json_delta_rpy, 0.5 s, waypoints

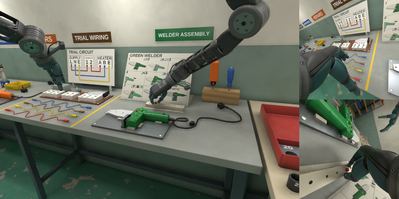R 319 -126 36, 51 14 -85, -27 96 -1, 10, tips 15 29 124, 15 64 125, 7 43 74, -10 40 66. L 223 300 195, 5 -14 -99, -97 -25 -1, 96, tips 15 12 123, 21 -106 124, 4 -106 125, -13 -107 122. Base. Camera -571 6 399, 93 -10 -36, -13 -99 -4

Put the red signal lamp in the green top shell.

{"right": {"position": {"x": 0.4, "y": -0.2, "z": -0.4}, "rotation": {"roll": -0.1, "pitch": 0.0, "yaw": 0.0}, "grip": 0.00, "thumb": {"thumb_x": 0.0, "thumb_y": 9.7, "thumb_z": -2.2}, "index": {"index_x": 1.0, "index_y": -8.8, "index_z": -2.2}, "middle": {"middle_x": 0.0, "middle_y": 0.0, "middle_z": -3.0}, "ring": {"ring_x": 0.0, "ring_y": 0.0, "ring_z": -4.2}}, "left": {"position": {"x": -0.3, "y": 0.1, "z": 0.3}}, "base": {"forward": -0.2, "left": -0.2, "turn_left": 0.0}}
